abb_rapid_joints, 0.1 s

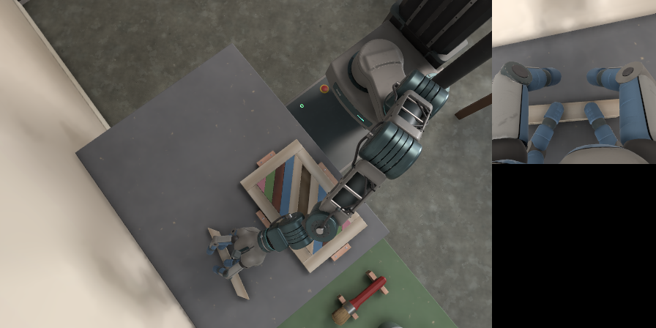R joints -67 55 50 77 23 2 152, 792 162 900, 78 -24 -59, -60 -55 -57, 51, tips 0 -36 158, 36 0 158, 0 35 157, -34 0 157. Torso joints 545. Base. Camera 682 138 1878, -11 -14 -98, -79 61 0
MoveAbsJ [-66.9,54.7,50.4,77.1,23.2,1.9,152.4], vmax, fine, tool0;
g_MoveTo 51.4;
Set_thumb [0.0,-35.8,157.6];
Set_index [35.6,0.0,157.6];
Set_middle [0.0,34.5,157.0];
Set_ring [-34.3,0.0,157.3];
Set_torso [544.7];
Set_base [0.0,0.0,0.0];

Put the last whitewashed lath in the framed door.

MoveAbsJ [-69.0,52.2,52.0,75.1,32.1,5.6,158.4], vmax, fine, tool0;
g_MoveTo 54.8;
Set_thumb [0.0,-35.6,158.1];
Set_index [35.5,0.0,157.7];
Set_middle [0.0,38.6,158.0];
Set_ring [-37.5,0.0,158.1];
